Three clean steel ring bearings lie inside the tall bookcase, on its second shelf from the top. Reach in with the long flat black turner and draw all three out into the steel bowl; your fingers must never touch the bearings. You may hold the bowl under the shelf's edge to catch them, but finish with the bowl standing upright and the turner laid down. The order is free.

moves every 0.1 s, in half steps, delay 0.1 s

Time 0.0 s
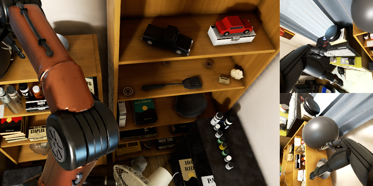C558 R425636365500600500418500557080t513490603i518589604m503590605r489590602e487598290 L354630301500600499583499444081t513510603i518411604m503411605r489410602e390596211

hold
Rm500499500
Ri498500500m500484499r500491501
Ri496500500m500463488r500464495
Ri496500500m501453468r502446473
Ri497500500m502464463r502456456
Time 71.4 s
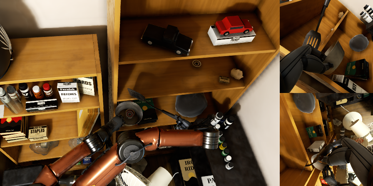C558 R567749373446516583512599489001t515532605i519563609m506527573r491536547e511713326 L507789381532585542448553433000t513467604i518457606m502458605r490455601e429754287

R503496490502540516500
R512498495503540512500
R522498502503538508500
R533500507505538506500
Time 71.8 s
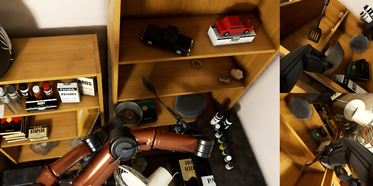C558 R570748372472510596500599490001t515532605i519563609m506527573r491536547e506707327 L507789381532585542448553433000t513467604i518457606m502458605r490455601e429754287

R535502513504538504500
R538502518504540502500
R536502525504538500500
R533502527504538500500
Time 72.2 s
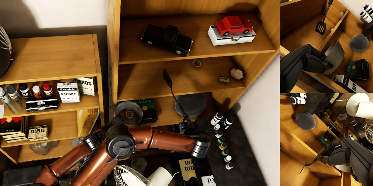C558 R579749376500507600496600493001t515532605i519563609m506527573r491536547e503706328 L507789381532585542448553433000t513467604i518457606m502458605r490455601e429754287

R531502533504538500500
R532502537504536500500
R530502541504534498500
R528502544504532496500
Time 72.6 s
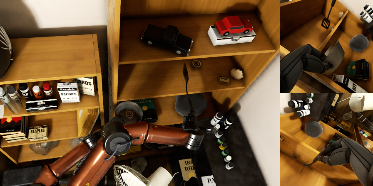C558 R587750385527505596495600497001t515532605i519563609m506527573r491536547e500707331 L507789381532585542448553433000t513467604i518457606m502458605r490455601e429754287

R529502548501530492500
R529502549501528490500
R529502553501526490500
R527504556499526492500
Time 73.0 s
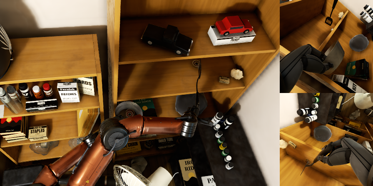C558 R594751395547502588501600497001t515532605i519563609m506527573r491536547e498712337 L507789381532585542448553433000t513467604i518457606m502458605r490455601e429754287

R527504554499524492500
R525502550499522492500
R518500537501516494500
R510500523502510496500
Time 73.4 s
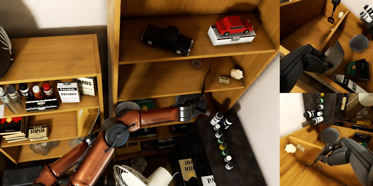C558 R600752406560500580506600496001t515532605i519563609m506527573r491536547e499721342 L507789381532585542448553433000t513467604i518457606m502458605r490455601e429754287

R505498510
Lt501468482i498521489m503510494
hold
hold
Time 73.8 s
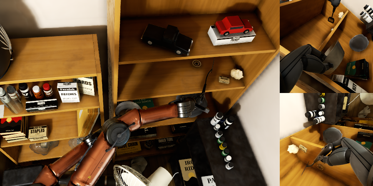C558 R601752407562500579506600496001t515532605i519563609m506527573r491536547e499723343 L507789381532585542448553433000t512467604i517457606m501458605r490455601e429754287

R500500498500498498500
R500502498498496496500
R502508500495492492500
R504512502495486488500
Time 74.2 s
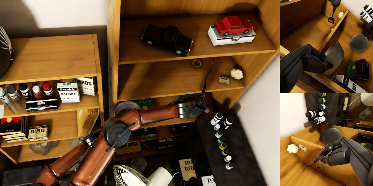C558 R601753407559500581509599494001t515532605i519563609m506527573r491536547e500723343 L507789381532585542448553433000t512467604i517457606m501458605r490455601e429754287

R504516502493482487500
R504516502491482487500
R504512502491480487500
R506506501491476489500
